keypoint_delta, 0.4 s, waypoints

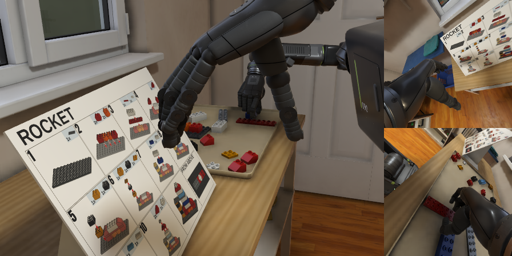R 197 383 1211, 0 100 0, -38 0 -92, 27, tips 16 18 107, 16 76 107, 6 44 75, -10 40 66, -21 39 60. L 38 127 365, 0 100 0, 100 0 -10, 96, tips 15 12 123, 21 -106 124, 4 -106 125, -13 -107 122, -28 -104 102. Base. Camera 406, -1 32 95, 100 3 0

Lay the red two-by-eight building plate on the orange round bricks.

R501520500498501497502501505t500503500i500498501m500500500r500500500l500500500 L500500500500500500500500500
